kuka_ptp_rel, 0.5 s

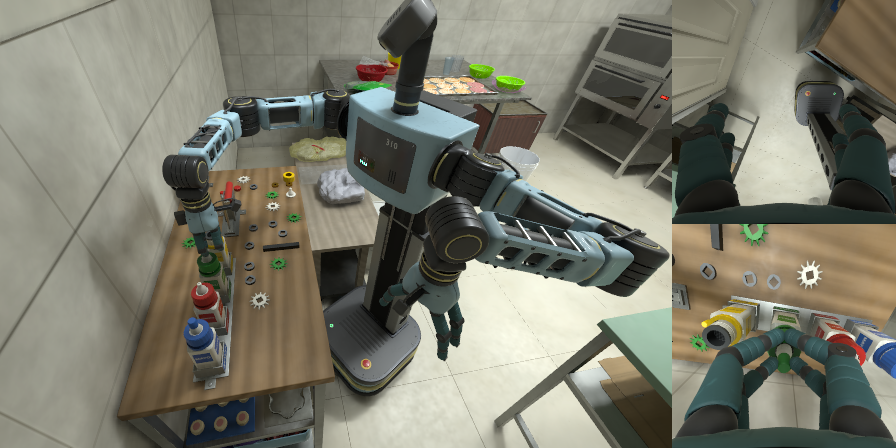R joints 90 29 -89 76 91 -91 -24, 552 -139 1057, -1 1 -100, 33 95 1, 0, tips 19 -7 129, 19 8 128, -19 14 131, -19 -14 131. L joints 106 86 -88 124 -79 104 -50, 362 341 1140, 0 0 -100, 0 -100 0, 112, tips 19 66 131, 19 -66 131, -19 -66 131, -19 66 131. Torso joints 779. Base. Camera 685 458 1628, -51 -55 -66, -76 65 5

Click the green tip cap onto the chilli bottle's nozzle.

R: PTP_REL {A1 0.03, A2 0.10, A3 0.04, A4 0.14, A5 0.01, A6 -0.06, A7 0.04}
R: GRIP(27.9)
R: SET_thumb({thumb_x 0.0, thumb_y -14.7, thumb_z 2.3})
R: SET_index({index_x 0.0, index_y 15.5, index_z 2.2})
R: SET_middle({middle_x 0.0, middle_y 17.5, middle_z 3.6})
R: SET_ring({ring_x 0.0, ring_y -17.4, ring_z 3.6})
